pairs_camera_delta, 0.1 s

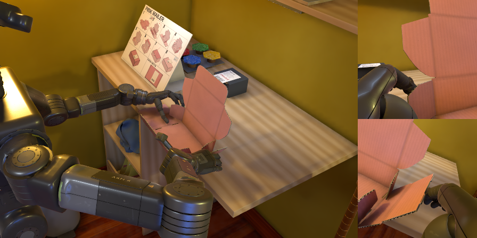R 60 161 1202, -5 51 86, 83 -46 32, 96, tips 15 -12 123, 21 105 124, 4 107 125, -13 107 121, -28 103 103. L -8 -30 1524, 68 73 -2, -73 68 0, 57, tips 39 8 122, 21 -56 125, 5 -73 126, -12 -106 122, -28 -104 102. Base. Camera 1797, 4 -81 -58

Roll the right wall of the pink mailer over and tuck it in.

R: position x=+1 y=+0 z=+0 rotation rx=+0.0 ry=+0.0 rz=+0.0 grip=-1 thumb thumb_x=+0 thumb_y=+0 thumb_z=+0 index index_x=+1 index_y=+0 index_z=+0 middle middle_x=+0 middle_y=+0 middle_z=+0 ring ring_x=+0 ring_y=+0 ring_z=+0 little little_x=+0 little_y=+1 little_z=-1 | L: position x=+0 y=+11 z=+2 rotation rx=+1.2 ry=+0.3 rz=-0.2 grip=+5 thumb thumb_x=+0 thumb_y=+0 thumb_z=+0 index index_x=-1 index_y=-9 index_z=+0 middle middle_x=+1 middle_y=-1 middle_z=+0 ring ring_x=+0 ring_y=+0 ring_z=+0 little little_x=+0 little_y=+0 little_z=+0 | base forward=+0 left=+0 turn_left=+0.0
